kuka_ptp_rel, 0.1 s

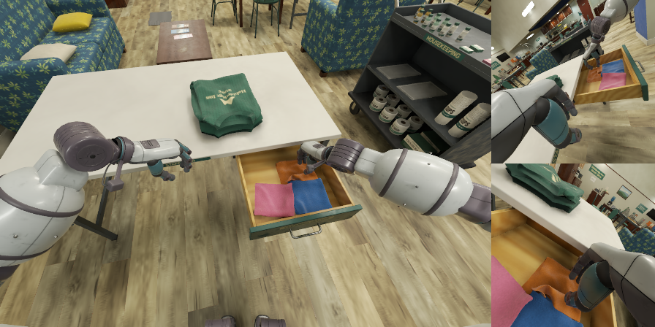R joints 62 59 -67 112 28 -51 53, 650 -246 751, 2 1 -100, 98 20 2, 30, tips 21 33 153, 30 83 154, 6 83 154. L joints 26 49 -9 133 62 -71 -8, 522 213 908, 6 -7 -100, -66 74 -9, 30, tips 21 -33 153, 30 -83 154, 5 -84 154. Torso joints 475. Base. Head 0 55. Camera 191 0 1425, 57 0 -82, 0 -100 0

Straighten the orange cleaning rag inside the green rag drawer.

R: PTP_REL {A1 0.39, A2 0.21, A3 -0.47, A4 -0.10, A5 1.16, A6 1.24, A7 -2.11}
R: GRIP(35.3)
R: SET_thumb({thumb_x 0.0, thumb_y -1.0, thumb_z 0.0})
R: SET_index({index_x 0.0, index_y 1.0, index_z 0.0})
R: SET_middle({middle_x 0.0, middle_y 1.0, middle_z 0.0})
L: GRIP(30.3)
